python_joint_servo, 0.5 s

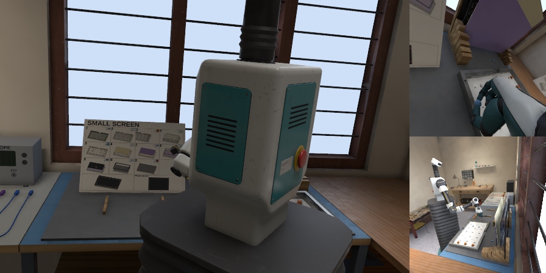R joints 4 21 98 -16 -102 89, 368 -454 896, 0 0 -100, -6 -100 0, 4, tips 18 34 106, 18 59 108, 7 45 62, -10 42 56, -22 42 51. Torso joints 440. Base. Camera -300 572 1433, 54 -80 -25, -82 -57 8
arm.servo_j([0.062, 0.370, 1.704, -0.285, -1.779, 1.546])
arm.gripper.move(0.004)
arm.move_thumb(0.018, 0.034, 0.106)
arm.move_index(0.018, 0.059, 0.108)
arm.move_middle(0.007, 0.045, 0.062)
arm.move_ring(-0.010, 0.042, 0.056)
arm.move_little(-0.022, 0.042, 0.051)
torso.move(0.440)
base.move(0.000, 0.000, 0.000)

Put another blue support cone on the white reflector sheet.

arm.servo_j([0.063, 0.367, 1.705, -0.289, -1.781, 1.545])
arm.gripper.move(0.000)
arm.move_thumb(0.018, 0.041, 0.102)
arm.move_index(0.020, 0.051, 0.103)
arm.move_ring(-0.010, 0.043, 0.056)
arm.move_little(-0.021, 0.041, 0.051)
base.move(-0.048, -0.082, 0.001)
